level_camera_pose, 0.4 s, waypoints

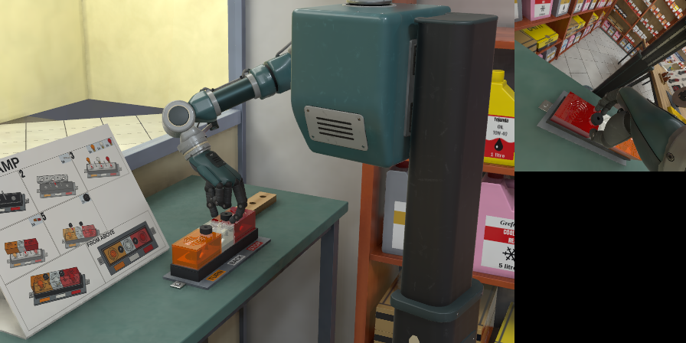R -69 548 1421, -1 100 -1, 86 0 -51, 36, tips 15 22 125, 23 72 126, 6 72 126, -10 40 66, -22 39 59. Base. Camera 636, 0 30 95, 100 0 0
R483637605499600499586500449036t500500500i500500500m500500500r500500500l500500500 B500500500

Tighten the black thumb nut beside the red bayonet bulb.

R483637605501600500597499525016t500508499i500493499m500494499
